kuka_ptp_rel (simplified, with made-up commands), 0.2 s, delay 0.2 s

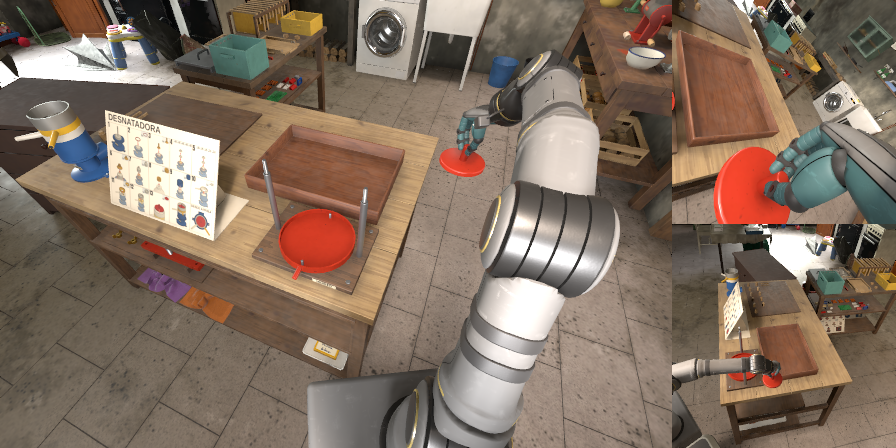R joints 22 20 -9 74 28 57 -44, 545 -183 351, 0 0 -100, 100 10 0, 8, tips 12 28 104, 18 48 105, 3 51 105. Torso joints 570. Base. Head -6 49. Camera 16 151 740, 66 -7 -75, -10 -99 0

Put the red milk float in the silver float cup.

PTP_REL {A1 0.08, A2 0.03, A3 0.00, A4 -0.04, A5 0.07, A6 0.04, A7 -0.08}
GRIP(0.0)
SET_base({forward -6.3, left 58.4, turn_left -4.48})
